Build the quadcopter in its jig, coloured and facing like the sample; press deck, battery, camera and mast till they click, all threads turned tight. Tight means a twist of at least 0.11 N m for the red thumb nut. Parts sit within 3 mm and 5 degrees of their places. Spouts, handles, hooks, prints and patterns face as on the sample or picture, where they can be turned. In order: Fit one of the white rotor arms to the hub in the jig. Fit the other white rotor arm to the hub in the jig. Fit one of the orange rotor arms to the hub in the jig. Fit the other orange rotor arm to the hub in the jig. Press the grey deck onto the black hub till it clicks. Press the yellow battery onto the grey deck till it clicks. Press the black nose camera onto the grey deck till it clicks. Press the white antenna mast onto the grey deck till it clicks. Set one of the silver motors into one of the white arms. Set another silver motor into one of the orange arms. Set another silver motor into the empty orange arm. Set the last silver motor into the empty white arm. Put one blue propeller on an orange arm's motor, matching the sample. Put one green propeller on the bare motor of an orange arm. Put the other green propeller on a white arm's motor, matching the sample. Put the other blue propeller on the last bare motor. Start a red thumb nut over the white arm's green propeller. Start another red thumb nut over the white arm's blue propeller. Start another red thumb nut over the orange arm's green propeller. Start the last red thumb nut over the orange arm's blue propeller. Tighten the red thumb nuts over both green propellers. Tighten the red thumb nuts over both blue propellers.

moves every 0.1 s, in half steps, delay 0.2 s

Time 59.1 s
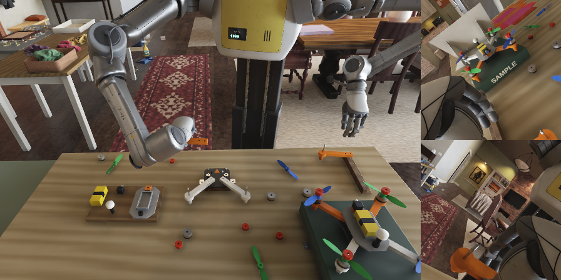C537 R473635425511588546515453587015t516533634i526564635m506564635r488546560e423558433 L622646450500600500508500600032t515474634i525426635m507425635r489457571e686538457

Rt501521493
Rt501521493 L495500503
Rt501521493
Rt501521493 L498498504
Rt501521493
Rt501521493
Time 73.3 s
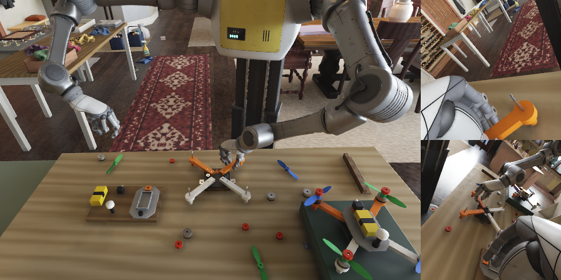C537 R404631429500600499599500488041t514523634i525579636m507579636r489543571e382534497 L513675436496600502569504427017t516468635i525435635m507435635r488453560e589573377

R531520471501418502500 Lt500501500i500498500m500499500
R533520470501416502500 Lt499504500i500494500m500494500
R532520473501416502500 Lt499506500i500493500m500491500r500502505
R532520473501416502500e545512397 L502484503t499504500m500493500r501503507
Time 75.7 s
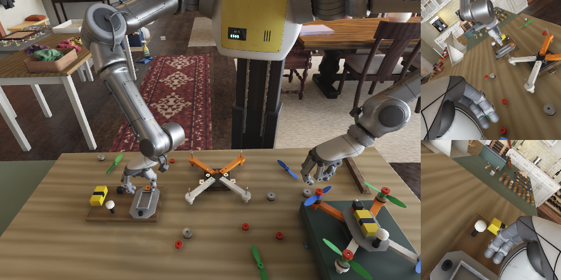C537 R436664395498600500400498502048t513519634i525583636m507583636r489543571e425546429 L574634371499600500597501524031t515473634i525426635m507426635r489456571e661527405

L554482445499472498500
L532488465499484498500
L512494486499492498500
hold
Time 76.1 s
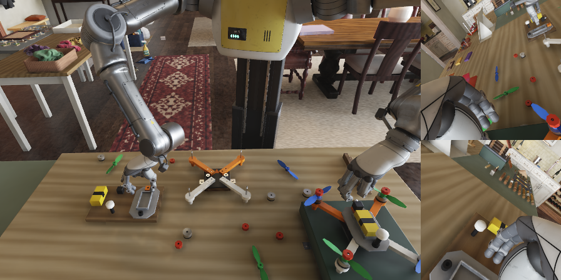C537 R436664395498600500400498502048t513519634i525583636m507583636r489543571e425546429 L588629357499600500589501546031t515473634i525426635m507426635r489456571e664523409

hold
hold
hold
hold
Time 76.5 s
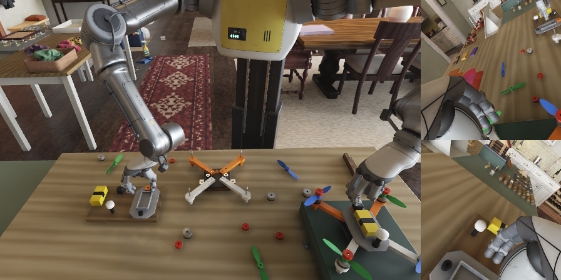C537 R436664395498600500400498502048t513519634i525583636m507583636r489543571e425546429 L589629356500600500588500548031t515473634i525426635m507426635r489456571e665523409

R497498502 L496498505
L495498506
hold
hold
hold
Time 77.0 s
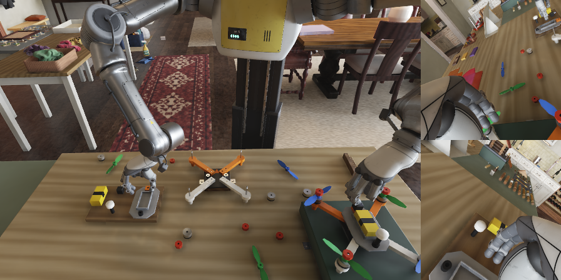C537 R436664395498600500400498502048t513519634i525583636m507583636r489543571e424546429 L588629356500600499588500548031t515473634i525426635m507426635r489456571e665523409

R500526503
R500552503
R501560504
R500550503499498498500
R501528504
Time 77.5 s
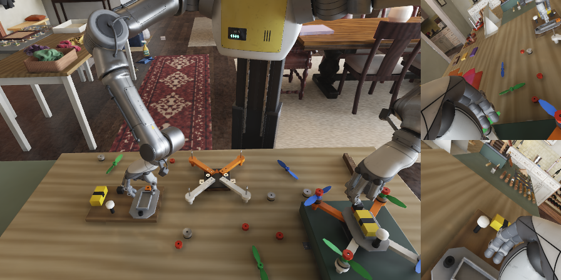C537 R436671395498600500400498502048t513519634i525583636m507583636r489543571e427553429 L588629356500600499588500548031t515473634i525426635m507426635r489456571e665523409

R500508503500500500500
hold
hold
Rt500501501i500498500m500498500
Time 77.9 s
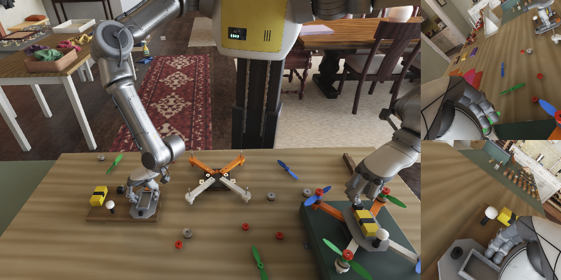C537 R436676395499600500400499502048t513519634i525583636m507584635r489543571e427556429 L588629357500600499588501548031t515473634i525426635m507426635r489456571e665524409

Rt501505501i500495500m500495500
hold
R498506504t501505500i500494500m500495500
Rt501506500i500499500m500499500
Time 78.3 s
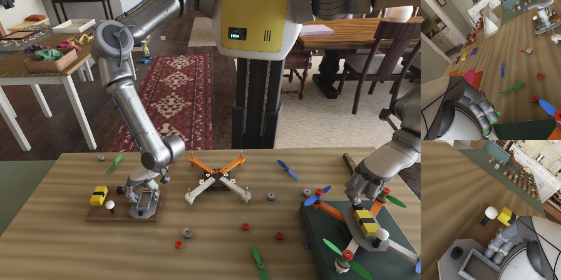C537 R436676395500600500400500502044t514520634i525580636m507581635r489543571e427556429 L588629356500600499588501548031t515473634i525426635m507426635r489456571e665524409

hold
hold
Rt501507500
Rt501508499
hold
Rt501508499
hold
Rm500499500
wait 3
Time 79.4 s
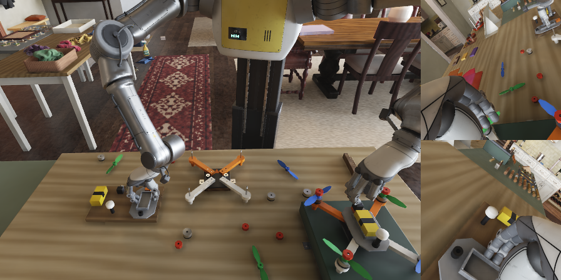C537 R436676395500600500400500502044t514521635i526580636m507581636r489543571e427556429 L588629356500600499588501548031t515473634i525426635m507426635r489456571e665524409

Rt501507499i500496499m500497499
Rt501512498i500494499m500495499r500501498
Rt502518496i499491498m500492497r500500497
Rt502519496m500492498r500500497
R500508503t501515497r500500497
R500512503t501514498r500500497
R500520503t501514497r500500497
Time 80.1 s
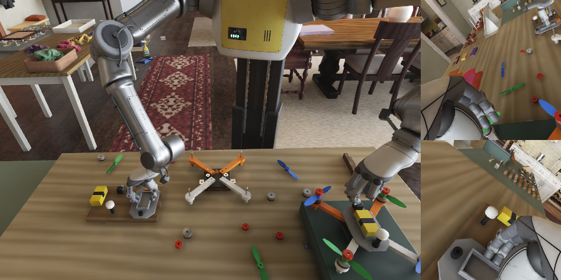C537 R436676395500600500400500502037t514525634i525578635m507578635r489544568e427556429 L588629356500600499588501548031t515473634i525426635m507426635r489456571e665524409

Rt501514497r500500497
R498518504t501514497r500501497
R498502504t501514497r500501497
R498488504t501514497e506484491
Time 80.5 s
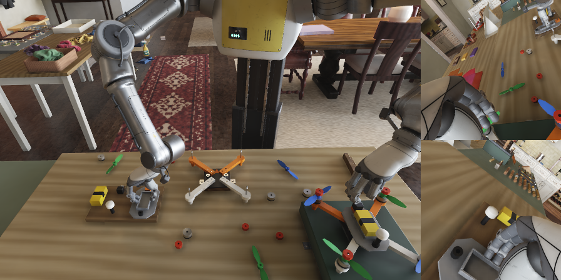C537 R436676395500600500400500502037t515526634i525579635m507579635r489544564e427556429 L588629357500600499588501548031t515473634i525426635m507426635r489456571e664524409

R500484503t501513497r500501498e504486495
Rt501513497e502494499
Rt501513497r500501499
Rt501513497r499501499
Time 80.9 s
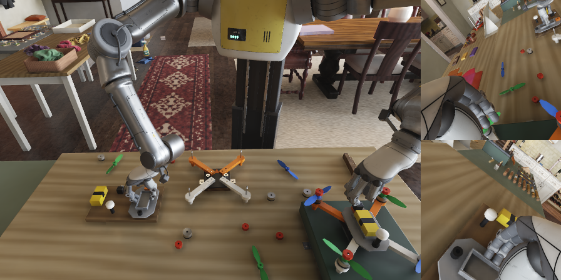C537 R436674395499600500400499502037t515526634i525578635m507578635r489545561e427554429 L588629356500600500588500548031t515473634i525426635m507426635r489456571e665523409

R498494501t501513497
R498474501t501513497
R503450505t501513497
R526430516t501513497
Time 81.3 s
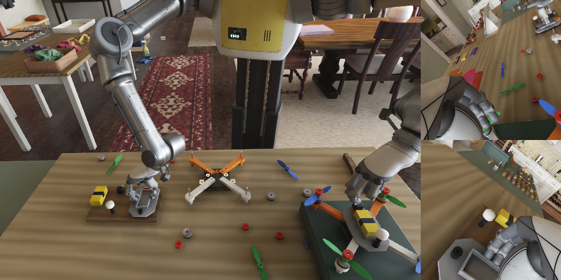C537 R436672395499600500400499502037t515526634i525578635m507578635r488546560e427552429 L588629356500600500588500548031t515473634i525426635m507426635r489456571e665523409

R552420525t501513497
R577430534t501513497
R595446541501500502500t501513497
R604470544t501513497
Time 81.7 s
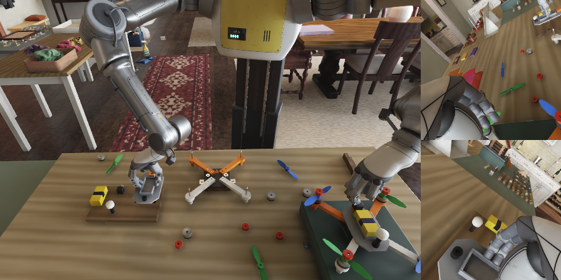C537 R446657400499600500400499502037t515526634i525578635m507578635r488546560e427541426 L588629356500600499588500548031t515473634i525426635m507426635r489456571e665523409

R608488546501498502500t501513497
R609496548t501513497e576522466
R611500549t501513497
R611504549501500502500t501513497
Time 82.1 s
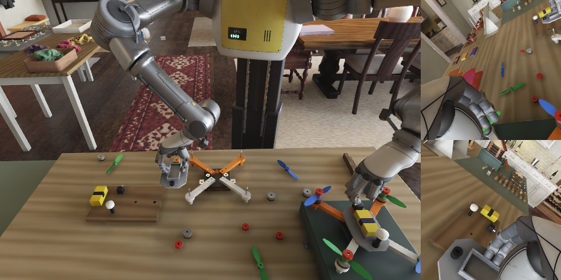C537 R469653409497600500400497501037t515526634i525578635m507578635r488546560e440542420 L588629356500600500588500548031t515473634i525426635m507426635r489456571e665523409

R608510549t501513497
R599530543t501513497
R582548537t501513497
R552556525t501513497
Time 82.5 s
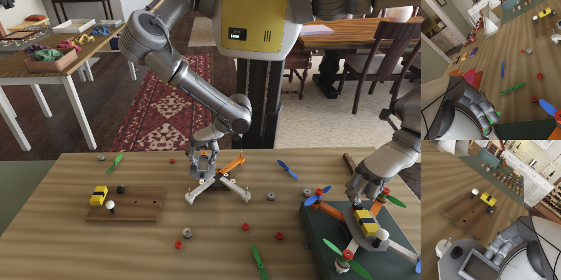C537 R492656418496600500400496501037t515526634i525578635m507578635r488546560e458552415 L588629356500600499588500548031t515473634i525426635m507426635r489456571e665523409

R521552512500498500500t501513497
R503530505t501513497
Rt501513497
R500500503t501513497
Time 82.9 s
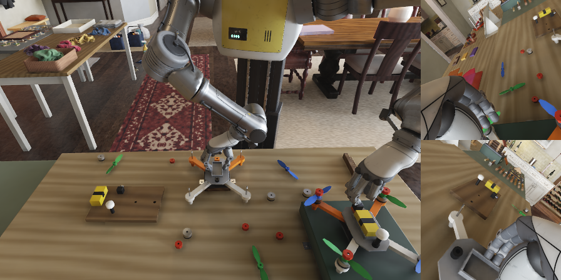C537 R500666421495600500400495500037t515526634i525578635m507578635r488546560e466561416 L588629356500600499588500548031t515473634i525426635m507426635r489456571e665524409

Rt501513497
Rt501513497
R498504501500500497500t501513497
R496512501500498497500t501513497
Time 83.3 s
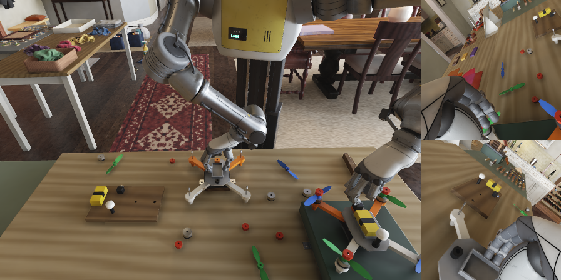C537 R500666421496600500400496500037t515526634i525578635m507578635r488546560e467562416 L588629356500600499588500548031t515473634i525426635m507426635r489456571e665524409

R497516502t501513497
R500514503t501513497
Rt501514497
R498502501t501513497
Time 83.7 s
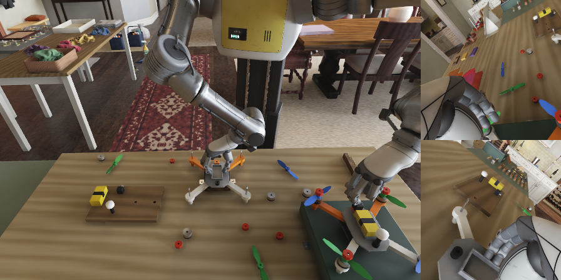C537 R499669421497600501400497499037t515526634i525578635m507578635r488546560e467564417 L588629356500600499588500548031t515473634i525426635m507426635r489456571e665524409

Rt501513497
Rt501513497
Rt501516497i499492499m500492498
R500506503t501518495i499490498m500491497
R500512503t501519495
R500516503t501519495
R497522502t501518496
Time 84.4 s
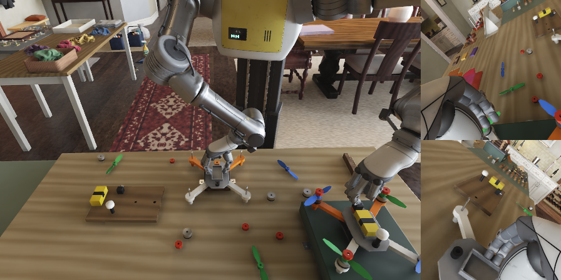C537 R500670421497600501400497499036t515526633i525579635m507579635r488546560e466564417 L588629356500600499588500548031t515473634i525426635m507426635r489456571e665524409

R497526502t501518496
R497530502t501518496
R497532502t501518496
Rt501518496
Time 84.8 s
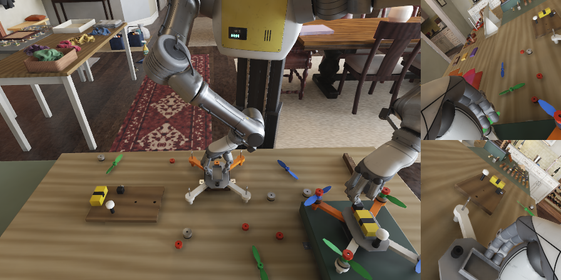C537 R500670421498600500400498499036t515527633i526579635m507579635r488546560e466564417 L588629357500600499588501548031t515473634i525426635m507426635r489456571e664524409

Rt501518496
Rt501518496
R497530502t501518496
R497520502t501518496
R497510502t501518496
R497498502t501518496
R498490504t501518496
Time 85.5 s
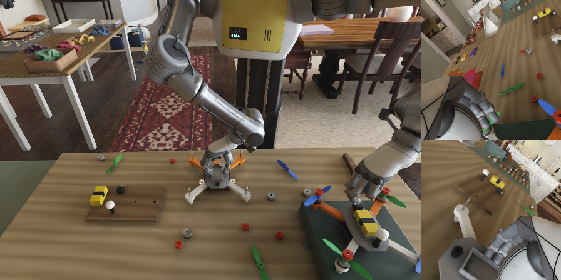C537 R500670421499600500400499499036t515527633i526579635m507579635r488546560e466564417 L588629356500600499588501548031t515473634i525426635m507426635r489456571e664524409

R500488503t501519496
Rt502520496m499492498
Rt502520495
Rt502519495
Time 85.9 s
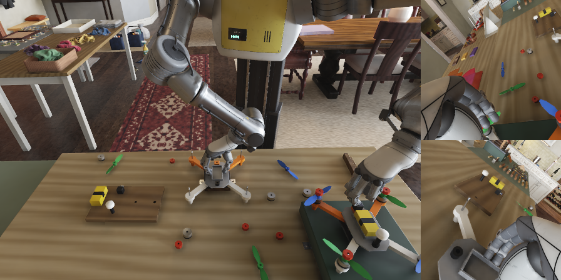C537 R500669421498600501400498499036t515526634i525578635m507578635r488546560e466563417 L588629356500600500588500548031t515473634i525426635m507426635r489456571e665523409

Rt501519495
R497500502t501519495
R497502502t501519494
R498504504t501519495
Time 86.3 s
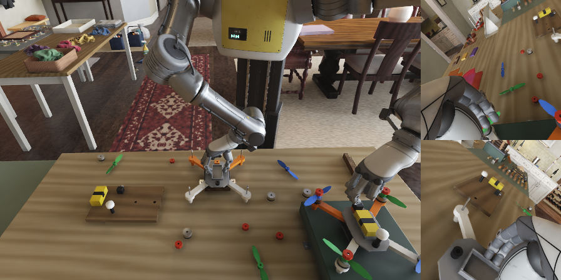C537 R500669421497600501400497499036t515526634i525578635m507578635r488546560e466563417 L588629356500600499588500548031t515473634i525426635m507426635r489456571e665523409

R498504504500500500500t501519495
R500504503t501519495
Rt501519495
Rt501519495
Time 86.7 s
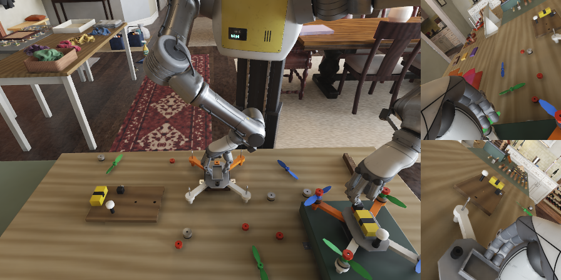C537 R500670421498600501400498499036t515526634i525578635m507578635r488546560e466564417 L588629356500600499588500548031t515473634i525426635m507426635r489456571e665523409

Rt501519495m500491497
Rt501519495
Rt501511498i499495499m500495499
Rt500501500i500499500m500499500
Rt500499500i500501500m500501500
hold
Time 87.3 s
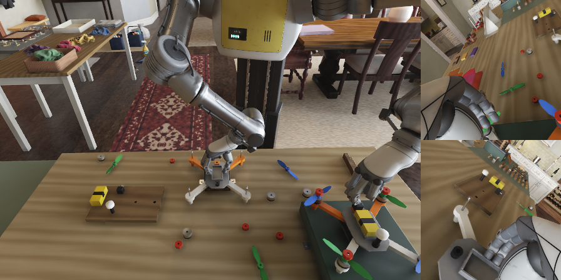C537 R500670421498600501400498499037t515526634i525579635m507579636r488546560e466564417 L588629356500600499588500548031t515473634i525426635m507426635r489456571e665524409

R500502503t500499500i500501500m500501500
Rt500498500
Rt499494500i500504500m500504500
Rt498490501i500505500m500505500r500498505
Rt498489501i500504500m500504500r501499506
Rt498488501i500501500m500501500r501499506
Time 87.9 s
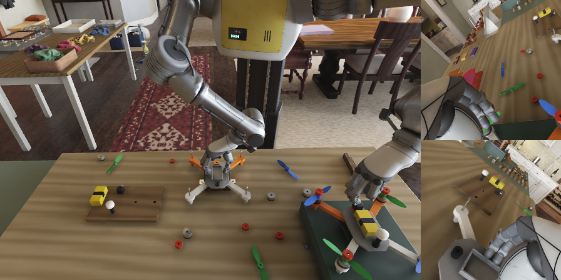C537 R499670421497600501400497499044t514524633i526584635m507584636r488546561e466564417 L588629356500600499588500548031t515473634i525426635m507426635r489456571e665524409

R500490503t498488501r500499506
R500466503t498489500r500499505
R479448498t500499500
R440446491t501505500r500500502
